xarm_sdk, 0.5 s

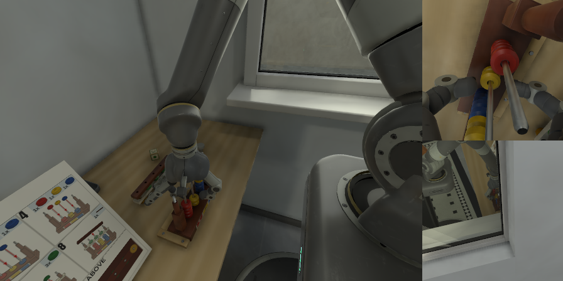R 432 -60 50, 0 0 -100, 94 35 0, 38, tips 0 -32 158, 30 124 157, 0 30 160, -30 120 161. Base. Camera 216 230 511, 36 -72 -59, -91 -42 -5
arm.set_servo_cartesian([432.1, -60.4, 50.2, -179.8, 0.2, 110.3])
arm.set_gripper_position(213)
arm.move_thumb(0.0, -31.9, 157.5)
arm.move_index(30.3, 124.1, 157.4)
arm.move_middle(0.0, 29.5, 159.9)
arm.move_ring(-30.3, 120.0, 161.2)
base.move(0.0, 0.0, 0.0)

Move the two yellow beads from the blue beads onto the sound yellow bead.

arm.set_servo_cartesian([432.5, -60.3, 104.7, -179.8, 0.2, 110.3])
arm.move_thumb(0.0, -31.7, 157.6)
arm.move_index(30.3, 124.1, 157.5)
arm.move_middle(0.0, 29.6, 159.7)
arm.move_ring(-30.3, 121.8, 159.1)
base.move(-0.1, 0.0, 0.0)
